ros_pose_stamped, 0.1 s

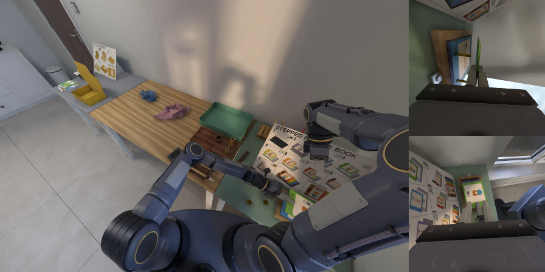R 306 -405 1049, -48 -29 -83, -78 57 26, 24. L 253 -389 829, -50 -86 -14, -6 -12 99, 3. Base. Head 4 50. Camera 50 3 1518, 64 5 -77, 7 -100 0
right_pose: {position: {x: 0.3061, y: -0.4053, z: 1.0493}, orientation: {x: 0.464, y: -0.835, z: 0.009, w: 0.294}}
right_gripper: {position: 0.0241}
left_pose: {position: {x: 0.2525, y: -0.3891, z: 0.8291}, orientation: {x: 0.729, y: -0.192, z: -0.175, w: 0.633}}
left_gripper: {position: 0.0035}
base: {forward: 0.0000, left: 0.0000, turn_left: 0.000}
head: {pan: 0.071, tilt: 0.872}

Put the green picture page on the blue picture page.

right_pose: {position: {x: 0.3061, y: -0.4053, z: 1.0491}, orientation: {x: 0.464, y: -0.836, z: 0.010, w: 0.294}}
left_pose: {position: {x: 0.2524, y: -0.3890, z: 0.8232}, orientation: {x: 0.728, y: -0.194, z: -0.173, w: 0.634}}
left_gripper: {position: 0.0000}
base: {forward: 0.0001, left: 0.0002, turn_left: 0.000}
